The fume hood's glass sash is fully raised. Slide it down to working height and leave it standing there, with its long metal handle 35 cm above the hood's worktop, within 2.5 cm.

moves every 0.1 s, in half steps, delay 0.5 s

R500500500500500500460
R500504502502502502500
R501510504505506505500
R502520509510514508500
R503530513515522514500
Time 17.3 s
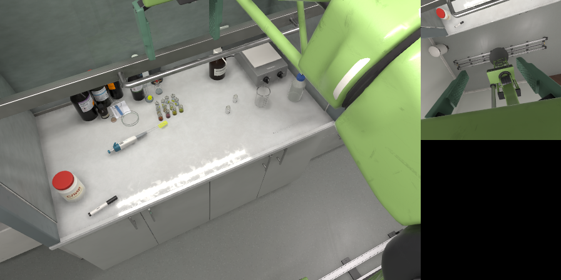C558 R489583351500600500590500543104e550548257

R506540520522528521500
R509546523525532524500
R511548523527534526500
R509550526527536526500
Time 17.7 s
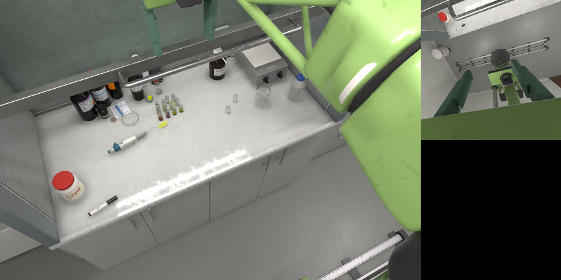C558 R490585352497600503592501540074e551548256

R510550527527536528500
R512548527527534528500
R514546530526534530500
R514544530526534532500
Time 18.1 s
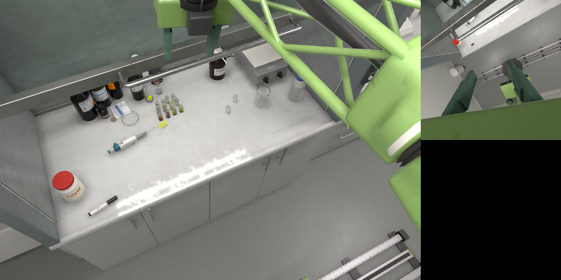C558 R491596357483596524598513517064e559548243

R516544530524532532500
R516542532523530534500
R515542534523528534500
R517540536521526535500
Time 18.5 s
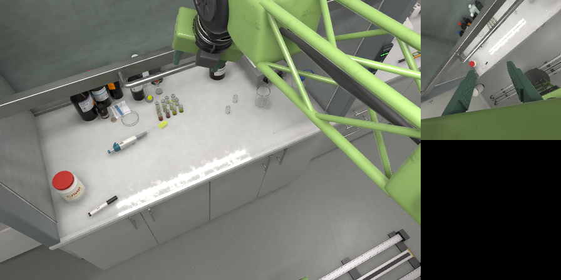C558 R494607363473584547594533496064e565548232

R516538538521524537500
R516538540521524537500
R517536543521524537500
R519534545518522539500
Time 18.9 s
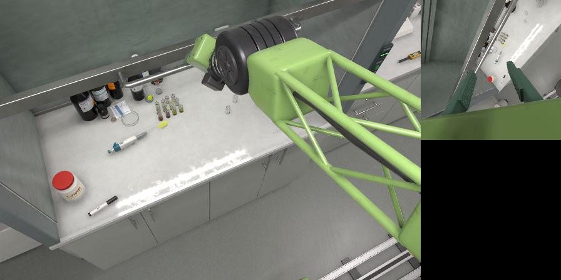C558 R497616370467567567581557483064e567549227

R518532551518518539500
R514528556520516539500
R511524562518514539500
R509520563517512536500
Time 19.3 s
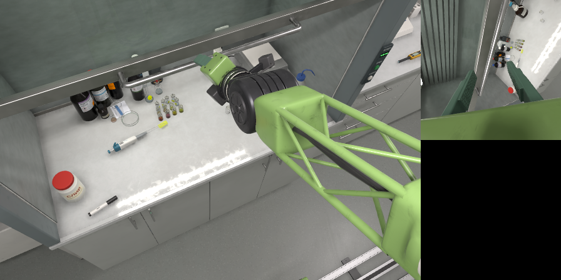C558 R500624379465545582557580481064e565548230

R505516561516510532500
R500512557514508528500
R499506551513506523500
R499504543510504519500
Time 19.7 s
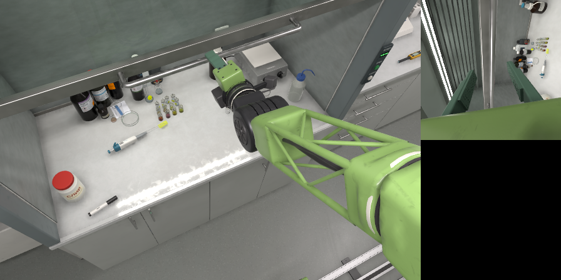C558 R503630391465523591529595487064e558548246

R499502531508502512500
R500502518505500507500
R500500508
R500500502
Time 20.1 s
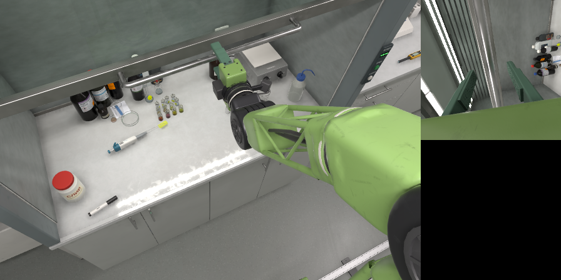C558 R504633404468506594507600496064e551549265

hold
hold
R500500500500500500460
R500500500500500500460
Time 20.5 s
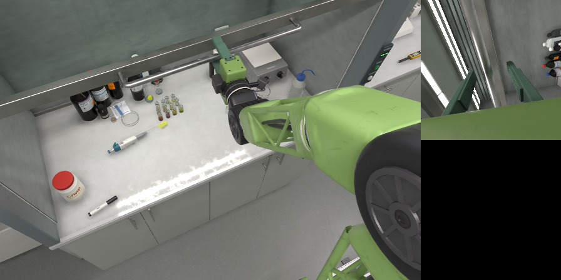C558 R504634409468500595500600500064e549550272

R500500500500500500460
R500500500500500500460
R500500500500500500462
hold
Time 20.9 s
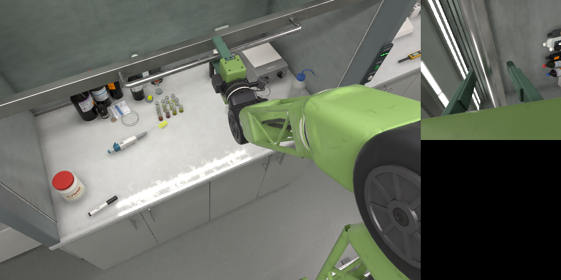C558 R504634409468500595500600500064e549550272

hold
hold
hold
hold
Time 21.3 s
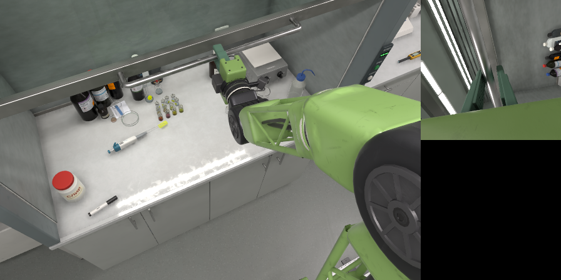C558 R504633409468500595500600500016e549550272

hold
R500510498
R500516498e497510503
R500524498e500520502
R500534498e500528502
R500538498e500532502
R500544498e497538503
R500550498e497540505
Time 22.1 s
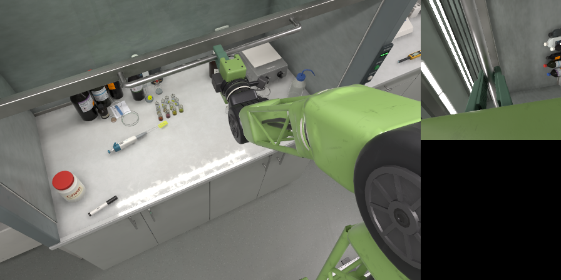C558 R504633409468500595500600500016e549551272

R500558498e495542511
R500558498e495542511
R500554498e496542507
R500548498e497540503
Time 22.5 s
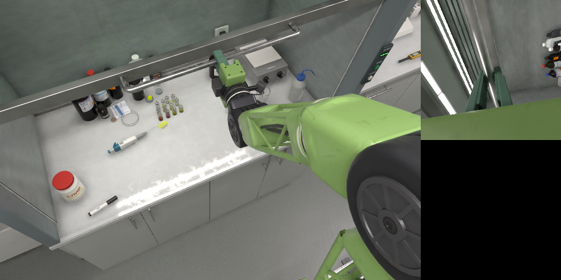C558 R504639409468500595500600500016e549557272

R500546498e500540502
R500546498e500540502
R500548498e497540503
R500548498e497540503
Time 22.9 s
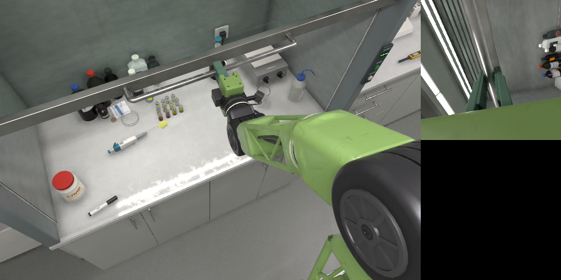C558 R504649409468500595500600500016e549566274

R500550498e497540505
R500548498e497540503
R500548498e500540502
R500546498e500540502
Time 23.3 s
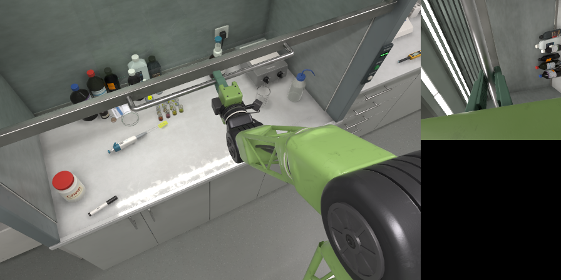C558 R504658409468500595500600500016e549575273

R500546498e500540502
R500546498e500540502
R500548498e497540503
R500548498e497540503
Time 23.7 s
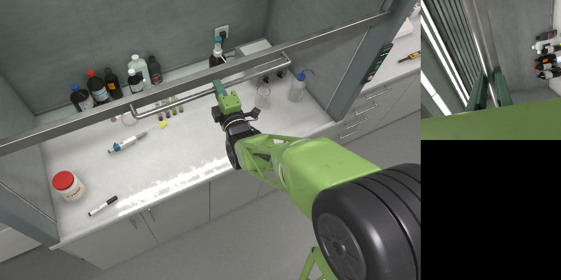C558 R504666409468500595500600500016e549584274

R500548498e497540503
R500548498e497540503
R500548498e497540503
R500550498e497540503
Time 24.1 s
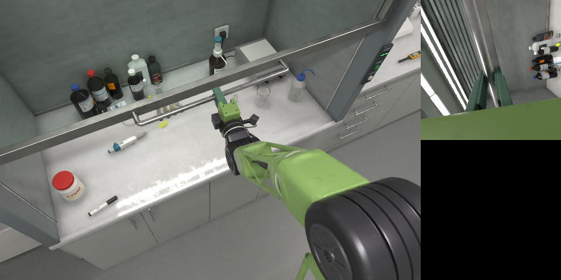C558 R504675409468499595500600501016e549592273

R500550498e497540503
R500548498e497540503
R500546498e497540503
R500546498e498540502
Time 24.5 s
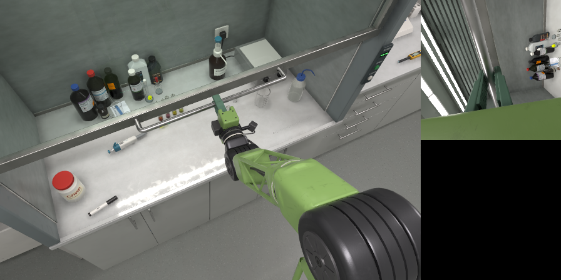C558 R504683409468499595500600501016e549600274

R500548498e500540502
R500548498e500540502
R500548498e497540503
R500548498e497540503
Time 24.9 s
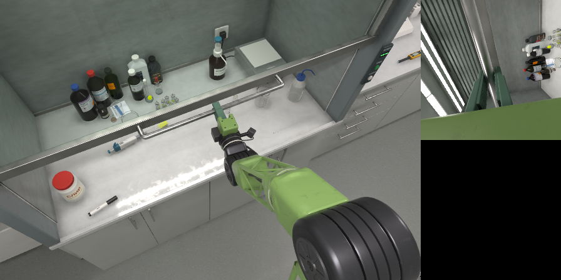C558 R504692409468499595500600501016e549609274

R500548498e497540503
R500550498e497540503
R500550498e497540503
R500548498e497540503
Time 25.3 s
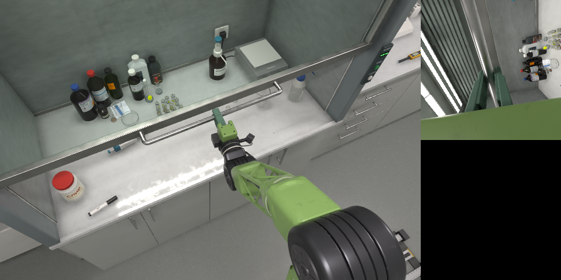C558 R504700409468499595500600500016e549617274

R500546498e500540502
R500546498e500540502
R500548498e497540503
R500548498e497540503
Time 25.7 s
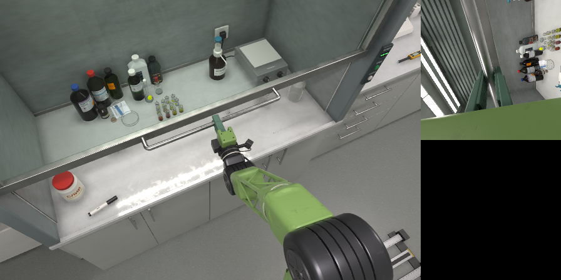C558 R504709409468499595500600501016e549626274

R500548498e497540503
R500548498e497540503
R500546498e500540500
R500540498e501540494
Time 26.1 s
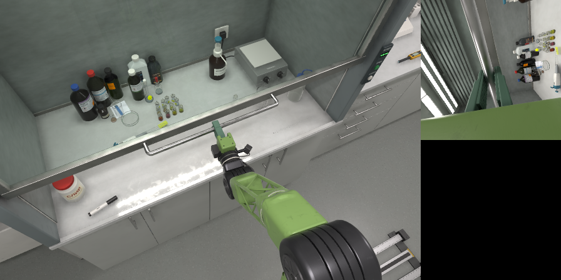C558 R504717409468499595500600501016e549634273

R500532498e501534494
R500524498e500522498
R500518498e500510502
hold
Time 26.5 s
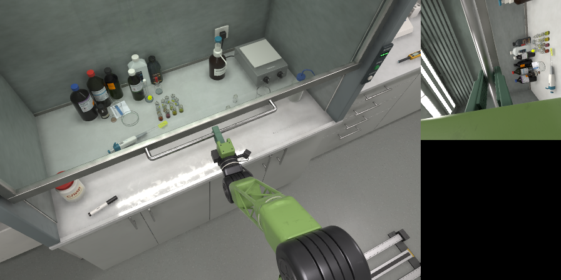C558 R504726409468500595500600500016e549643273

hold
R501510496500500500540
R503510488500500500540
R508506471498500500540
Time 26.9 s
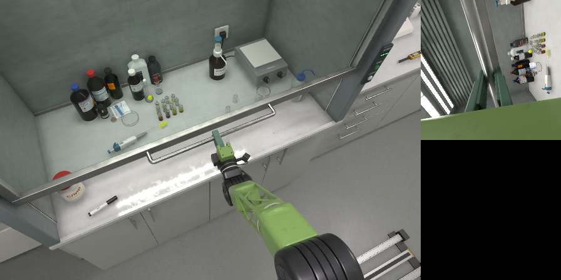C558 R504730409468500595500600500016e549648272

R517500452498500500540
R523500431498500500540
R528502420498500500540
R529498414498500500534
